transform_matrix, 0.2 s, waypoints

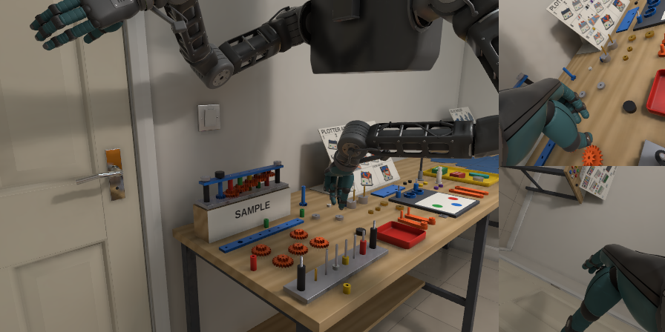R 744 -135 534, 53 -72 -44, 75 64 -15, 96, tips 15 -12 123, 21 106 124, 4 106 125, -13 107 122. L 139 27 119, 4 -3 -100, 58 82 -1, 23, tips 15 -28 124, 24 -66 125, 6 -66 125, -10 -40 66. Base. Camera 923 579 451, -62 -75 -23, -77 64 -2
right matrix: -0.393 0.752 0.529 0.744 0.254 0.642 -0.724 -0.135 -0.884 -0.150 -0.443 0.534; gripper: 0.096; thumb: 0.015 -0.012 0.123; index: 0.021 0.106 0.124; middle: 0.004 0.106 0.125; ring: -0.013 0.107 0.122
left matrix: -0.816 0.576 0.040 0.139 0.575 0.817 -0.034 0.027 -0.052 -0.005 -0.999 0.119; gripper: 0.023; thumb: 0.015 -0.028 0.124; index: 0.024 -0.066 0.125; middle: 0.006 -0.066 0.125; ring: -0.010 -0.040 0.066
base: 0.000 0.000 0.000

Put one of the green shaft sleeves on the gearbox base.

right matrix: -0.393 0.752 0.529 0.745 0.254 0.642 -0.723 -0.135 -0.884 -0.150 -0.443 0.534
left matrix: -0.745 0.665 0.052 0.122 0.663 0.747 -0.048 -0.024 -0.071 -0.001 -0.997 0.104; thumb: 0.015 -0.028 0.125
